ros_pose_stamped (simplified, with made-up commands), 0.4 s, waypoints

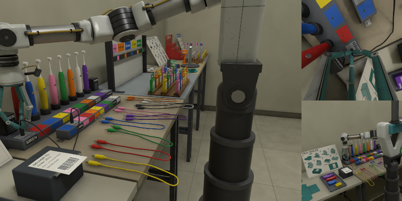R 675 80 73, 1 0 -100, -49 87 -1, 0, tips 0 -5 199, 6 4 199, -6 3 199. Base. Camera 45 644 391, 28 -91 -31, -96 -29 -1
pose: {position: {x: 0.6754, y: 0.0803, z: 0.0727}, orientation: {x: -0.255, y: 0.967, z: -0.003, w: 0.005}}
gripper: {position: 0.0004}
thumb: {thumb_x: 0.0000, thumb_y: -0.0054, thumb_z: 0.1990}
index: {index_x: 0.0065, index_y: 0.0043, index_z: 0.1987}
middle: {middle_x: -0.0060, middle_y: 0.0028, middle_z: 0.1987}
base: {forward: 0.0000, left: 0.0000, turn_left: 0.000}

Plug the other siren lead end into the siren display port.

pose: {position: {x: 0.6745, y: 0.0798, z: 0.0675}, orientation: {x: -0.254, y: 0.967, z: -0.003, w: 0.000}}
gripper: {position: 0.0051}
thumb: {thumb_x: 0.0000, thumb_y: 0.0069, thumb_z: 0.1944}
index: {index_x: -0.0093, index_y: -0.0052, index_z: 0.1925}
middle: {middle_x: 0.0091, middle_y: -0.0054, middle_z: 0.1925}
base: {forward: 0.0001, left: 0.0000, turn_left: 0.000}
